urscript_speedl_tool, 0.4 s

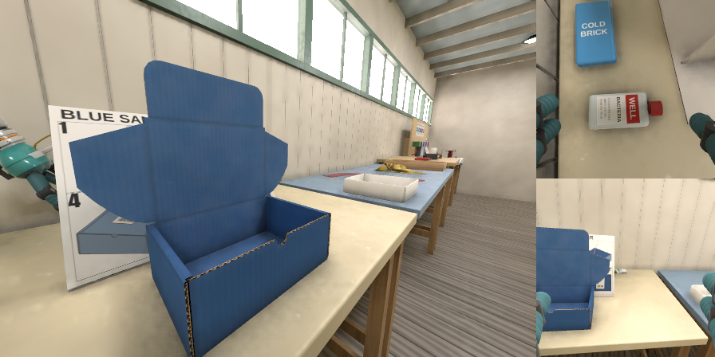R 342 -114 126, -57 7 82, 81 -13 57, 126, tips 0 -75 146, 12 74 147, -12 74 147. L -448 129 425, 44 83 35, 55 6 -83, 113, tips 0 65 146, 12 -65 147, -12 -65 147. Base. Camera 998, 0 17 98, 100 0 0

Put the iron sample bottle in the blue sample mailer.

speedl(in_tool([0.000, 0.000, 0.000, 0.00, 0.00, 0.00]), a=5) # right
rq_move(0) # right
set_thumb([0.000, 0.000, 0.000]) # right
set_index([0.000, 0.000, 0.000]) # right
set_middle([0.000, 0.000, 0.000]) # right
speedl(in_tool([-0.014, 0.003, 0.078, 0.00, 0.00, 0.00]), a=5) # left
rq_move(44) # left
set_thumb([0.000, 0.003, -0.002]) # left
set_index([0.000, 0.001, -0.004]) # left
set_middle([0.000, 0.001, -0.004]) # left
set_base([0.000, 0.000, 0.000])
